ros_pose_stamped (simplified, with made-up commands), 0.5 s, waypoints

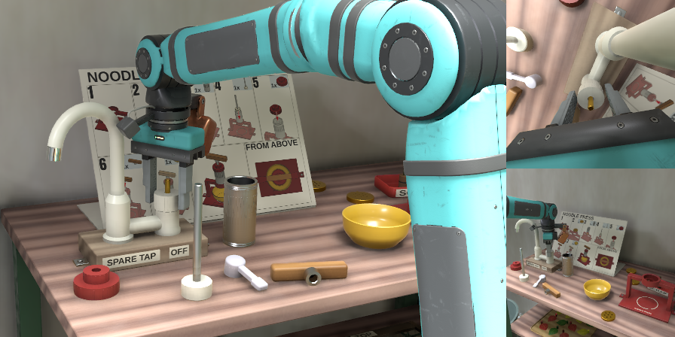R 732 -96 91, 0 0 -100, 94 33 0, 52. Camera -228 665 515, 68 -68 -29, -70 -72 4
pose: {position: {x: 0.7317, y: -0.0957, z: 0.0913}, orientation: {x: -0.580, y: -0.815, z: -0.001, w: 0.001}}
gripper: {position: 0.0523}

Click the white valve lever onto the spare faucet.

pose: {position: {x: 0.7313, y: -0.0967, z: 0.0977}, orientation: {x: -0.588, y: -0.809, z: -0.001, w: 0.001}}
gripper: {position: 0.0636}
